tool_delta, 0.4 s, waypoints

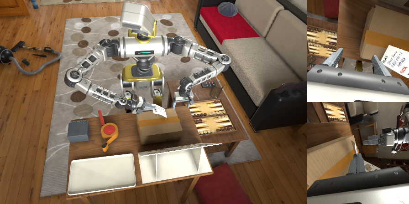R 38 1020 818, 89 42 17, 42 -91 8, 0. L 222 1042 855, 0 100 0, -98 0 -19, 88. Base. Camera 1215, 3 76 65, 100 -4 0

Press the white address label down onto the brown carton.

R501472514500500500499 L500500500 B500500500
